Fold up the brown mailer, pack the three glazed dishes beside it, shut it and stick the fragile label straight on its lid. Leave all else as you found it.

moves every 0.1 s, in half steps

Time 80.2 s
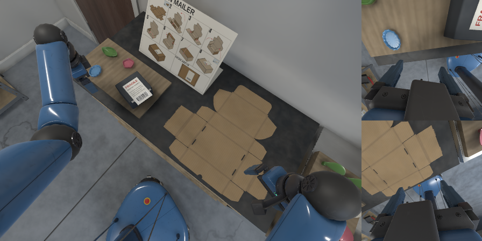C571 R566634240500600500555500417094e529601174 L412660343500600500555500417094e433603265

R500500500500500500460 L500500500500500500462
R500502500504498502460 L524494489508504502500
R498506502508498504460 L561484469520512504500
R498510502510498504460 L583478454524516505500
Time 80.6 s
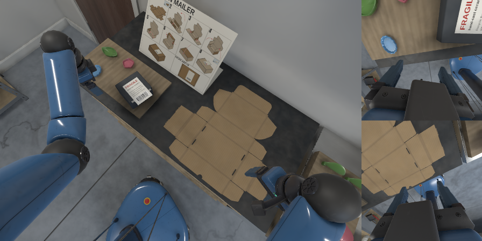C571 R566635241498600504556504417070e530601173 L420658339498599510550510414091e436608258

R500510502512496504460 L589474450520518504500
R500510502512496504460 L591474450516518502500
R498512504512496506460 L591478450514520500500
R496512506512496506460 L589480452512522498500
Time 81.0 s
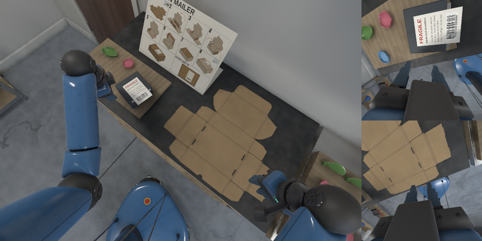C571 R566638242494599513558514420021e529603170 L440653327498597523537522410056e444615239

R496510506512498504471 L589480452510524498500
R496510504512498506500 L589480448508524498500
R498510502512498506500 L589478446508524498500
R500510502512498506500 L589480442506526498500
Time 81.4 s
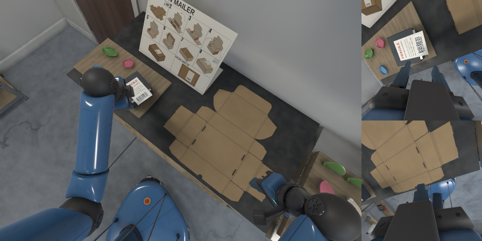C571 R565640243489597521559524422000e529605166 L460648316504596529520528406056e446617225

R498512504512498506500 L589484440504528498500
R496512504512498506500 L588488438504530498500
R496512504510500506500 L584490434502530498500
R498510506510500508500 L582494430500532498500
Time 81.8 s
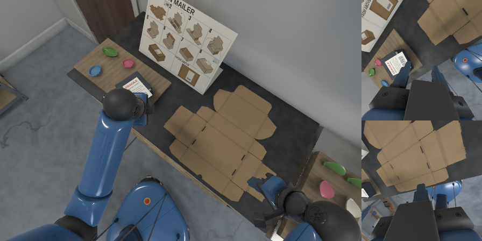C571 R564643244484594529558533425000e529606163 L479645302511595530499530405056e444617216

R498510504512500508500 L580496426500534498500
R498510504512500506500 L578500424500534498500
R496512504512500506500 L576502420498534500500
R496512504512500508500 L570506418496536500500
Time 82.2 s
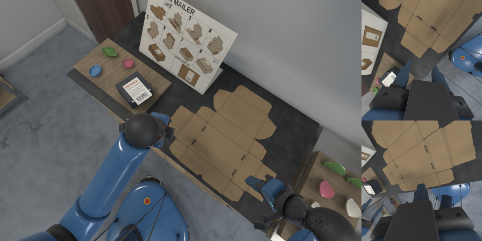C571 R564646245478590538556543429000e529608161 L496646285518595526474530408056e439616211

R498510504510502508500 L568510416496536500500
R498510504510502506500 L564514412496536502500
R498512504510502506500 L560516409496538504500
R498512504512502508500 L558516409494538504500
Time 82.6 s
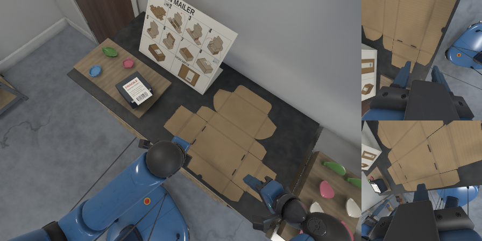C571 R563648246474586545552551432000e528609158 L510649266521596518449527418056e435616211

R498510502512502508500 L558518409494538504500
R498510502510504508500 L556520407496538504500
R498510504510504508500 L556518407496536504500
R498510504510504508500 L556518409496536504500
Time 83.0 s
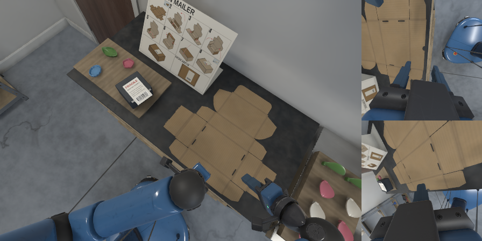C571 R563651247470580552547560435000e528609156 L522653246522597510428523435056e436616215

R498510504510504508500 L554520409498534504500
R498506502 L540514431498526502500
R500502500502502502500 L517504468
L504500494
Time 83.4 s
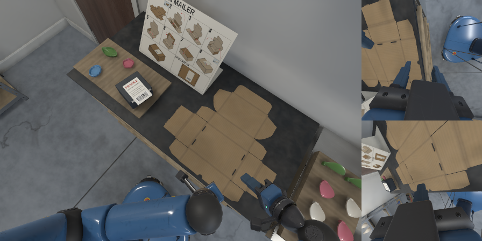C571 R563652247468577556543564436000e528610155 L529655234521598506418521446056e440617218

hold
hold
hold
B501500502
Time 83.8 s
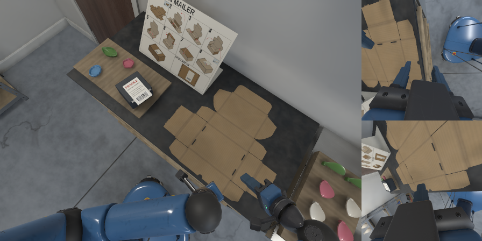C571 R563652247468577556543564436000e528610155 L529655234521598506418521446056e440617218

B505497511
B511492527
B518487543
B523484555
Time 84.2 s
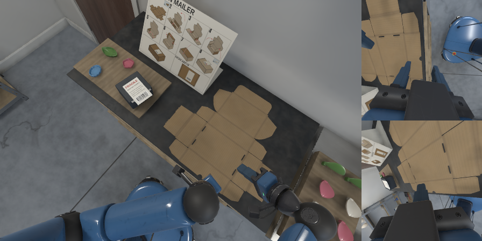C571 R560651257463577552549564441000e534610160 L528655241521597508424521438056e441617216

B526483561
B527483562
B524485556
B519488545
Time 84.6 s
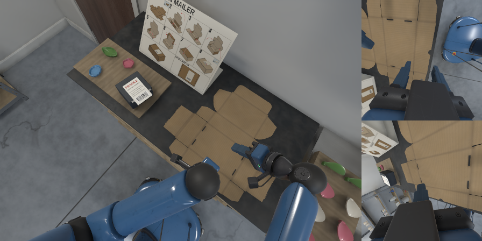C571 R556652275454577545559564451000e547610175 L528656253519598511437521426056e445617213

B512492530
B505496513
hold
hold
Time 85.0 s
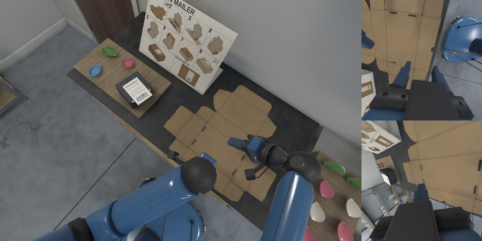C571 R554652278452577543561564453000e550610180 L526655256519598512439521423056e447617212

hold
hold
hold
hold
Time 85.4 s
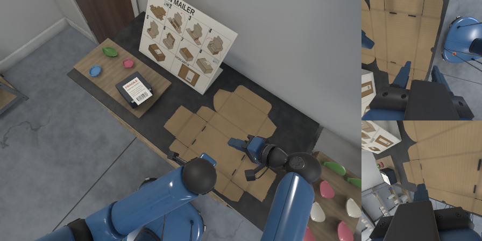C571 R554652278452577543561564453000e550610179 L526655256519598512439521423056e447617212

hold
hold
hold
R494534500 L494534500
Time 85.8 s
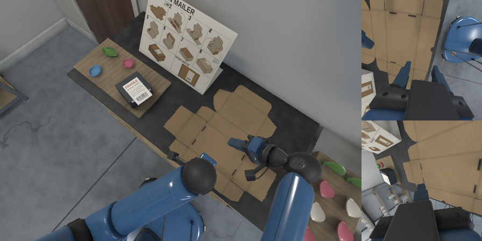C571 R554652278452577543561564453000e550610180 L526655255519598512439521423056e447617212

R490564504500498500500 L492564502500498500500
R492550504 L492550502
R498518502 L496520500
hold
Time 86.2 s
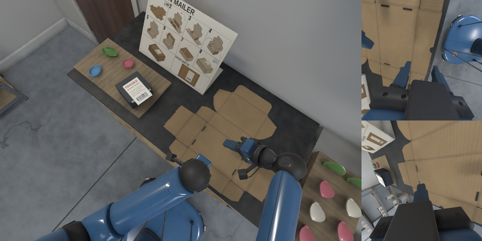C571 R552662279452577542561564454000e550610180 L525665256518598512440521423056e444616210

R500500498 L500500498
hold
hold
R496528504 L492518490512502486500
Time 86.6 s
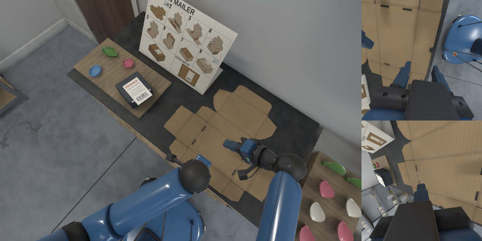C571 R553662279452577543561564454000e550610180 L525666256520597514440523423056e444616210

R494556506 L484536480525502473500
R490562506 L481540474531502469500
R490560506 L481538474531504469500
R494556504 L483544478527504471500
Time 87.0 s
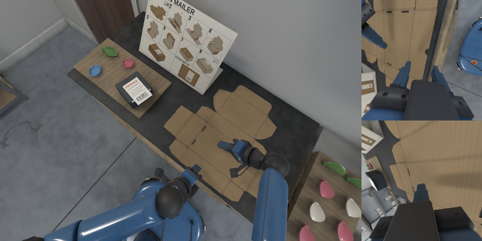C571 R550676280452577542561564454000e550608184 L521675250541585533447552433056e425612204

R498550504 L488550484521504474500
R500540502500498500500 L496554492512502484500
R500526500 L502552500
R492512488 L504532504
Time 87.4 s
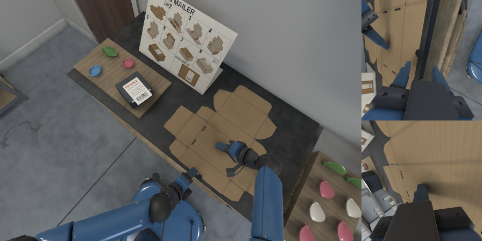C571 R550683280451576542561565455000e552606188 L520686249549578539452562438056e419611205

R483506474
R473508463 L500500498
R471508463
R471508463
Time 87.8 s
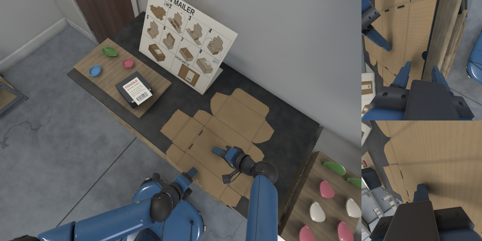C571 R546683274452576543562564455000e548610180 L520686249549578539452562438056e420611205

R473506465
R481508476498500500500
hold
hold
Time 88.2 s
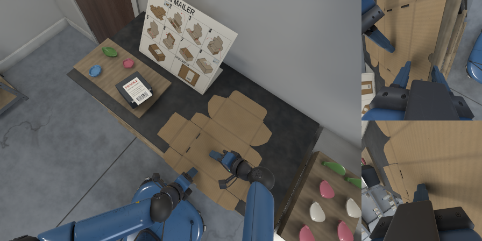C571 R543683271452576543561564455000e545612175 L520686249549578539452562438056e420611205

hold
R496512494 L506492510
R496516494 L514482516500498500500
L514470514498500498500
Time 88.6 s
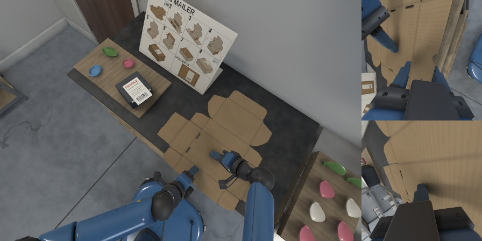C571 R543684271452576544561565455000e546612175 L521685250549578539452562437057e421611205

L514460512498502496500
L516456518498504494500
L521456523498506494500
L523460529498506494500
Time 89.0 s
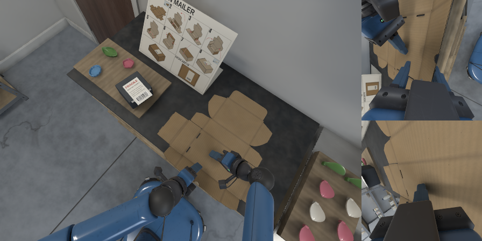C571 R543684271452576544561565455000e546612175 L524675253552578535452561437058e422611202

L525466533498504492500
L517476536498502496500
L511486536
L509506532494500504500
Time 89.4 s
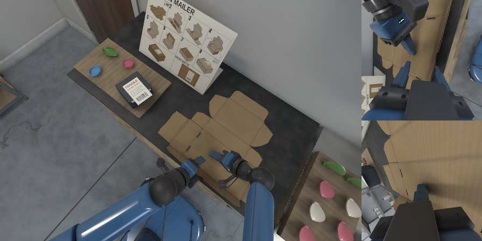C571 R543684271452576544561565455000e546612175 L526671259554578532452560436058e426612200

L511522526488500510500
L512526518478500517500
L510526514467500525500
L506522504461500529500
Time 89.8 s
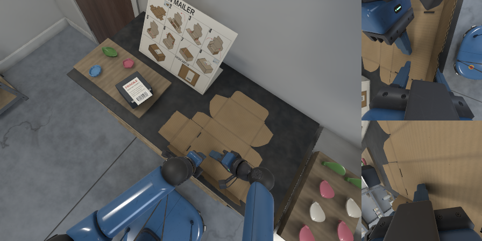C571 R543684271452576544561565455000e546612175 L527676262541590514444537426057e438615205

L502516496459500531500
L496510488459500531500
L494506484463500529500
L498502490476500517500
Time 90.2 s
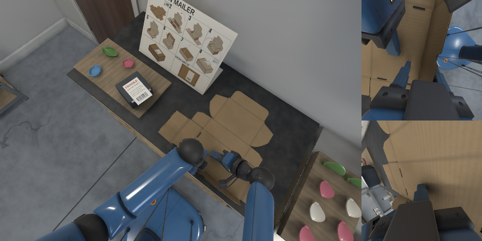C571 R543684271452576544561565455000e546612175 L526679259522597490439505421057e452617215

L502500498
hold
L502500502500500502500
hold
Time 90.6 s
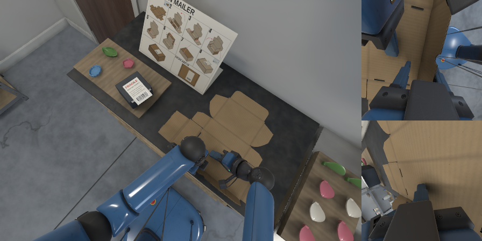C571 R543684271452576544561565455000e546612175 L526679258519597486439500421057e453617216

L502500502500498500460
L502500504500500500460
L502500506500502500460
hold
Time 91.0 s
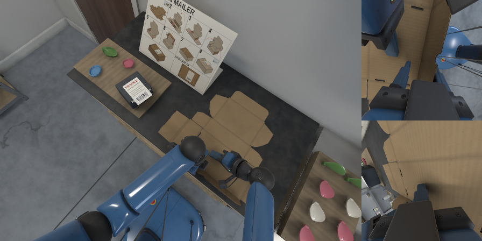C571 R543684271452576544561565455000e546612175 L526679258519597486439500421055e454617216

L500500506500502500500
L502500508500502500460
R500510490 L502502508500502500467
R522484481494500492500
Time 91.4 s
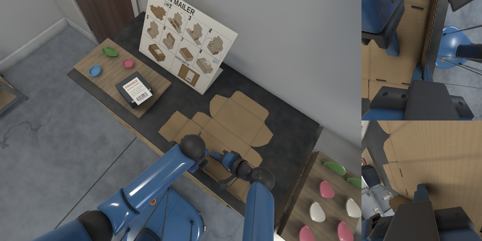C571 R544683271452576543562564455000e546612175 L526678259519597485437501422008e454617217

R547452467492504484500
R561430463494506480500
R559428457494504480500
R547440441492504482500 L500504500
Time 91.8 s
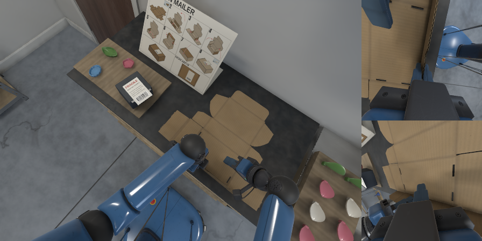C571 R556669261466584541569553450000e544615166 L526678259520597486438501422007e454617217

R534456423492504482500
R518474410492502484500
R506486402492502486500
R500492398492502488500 L500506500
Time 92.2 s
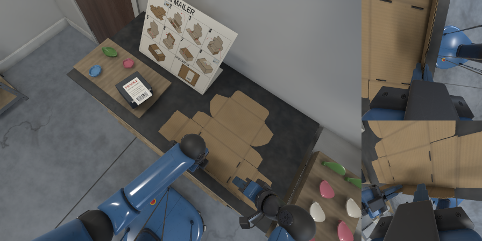C571 R559664241477590537573541446000e537617151 L526678260520597485437501422007e454617217

R500496400494502490500
R502514412494502490500
R504536430494500490500
R505558464
